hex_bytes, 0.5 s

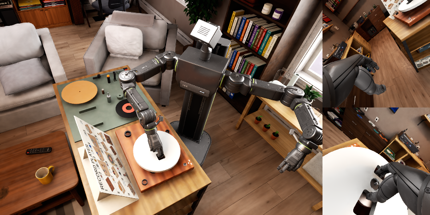R 37 972 609, 1 100 2, 45 1 -89, 44, tips 13 10 105, 20 67 105, 5 67 105, -8 36 47, -18 35 42. L 640 892 492, 0 100 0, 73 0 68, 43, tips 12 -12 104, 20 -67 105, 5 -67 105, -8 -34 56, -18 -33 50. Base. Camera 1067, 4 73 69, 100 -6 0

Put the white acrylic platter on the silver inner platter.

8008008008008008005917F062A86280F90D8288018FF834800800800800800800800800800800800800783800800800800800800800800800800800800800800800800800800
